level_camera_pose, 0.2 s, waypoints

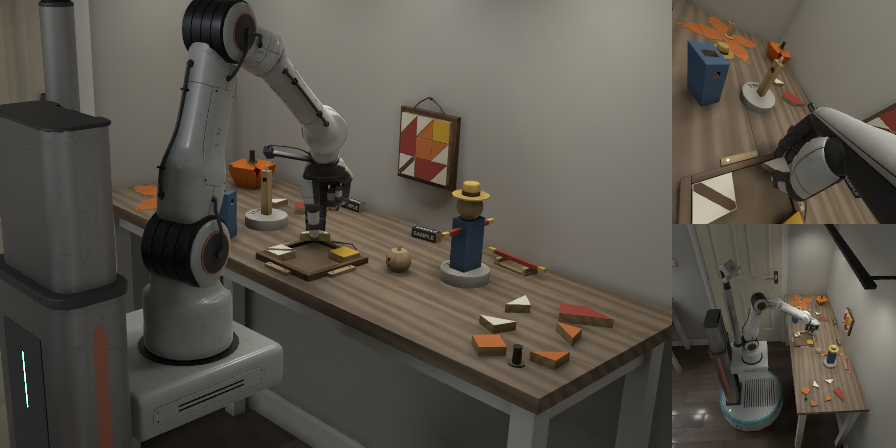R -29 652 1912, 1 100 -1, 4 1 100, 21, tips 22 45 176, 33 86 178, 9 88 178, -15 61 79, -31 59 72. Base. Camera 1499, 1 32 95, 100 -3 0
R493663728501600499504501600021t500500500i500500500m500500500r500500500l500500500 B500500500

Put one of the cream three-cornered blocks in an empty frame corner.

R493663728500600500504500600006t501510498i499495499m500495498l501500500
